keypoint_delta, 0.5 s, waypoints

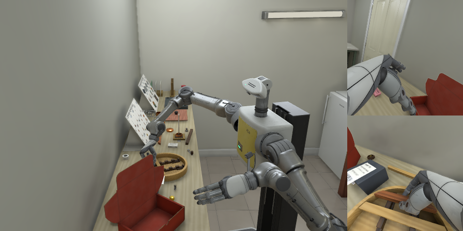R -152 902 1482, 28 83 -48, -94 13 -31, 7, tips 16 34 134, 17 65 135, 7 49 67, -11 47 60. L 104 640 872, -78 50 36, 55 28 79, 104, tips 9 10 133, 25 -112 135, 6 -113 135, -11 -113 131. Base. Camera 948, -1 37 93, 100 2 0

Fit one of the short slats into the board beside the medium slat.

R513505504470505490482498494t501513496i502487496m500500500r500499500 L500500500500500500500500500 B500500500
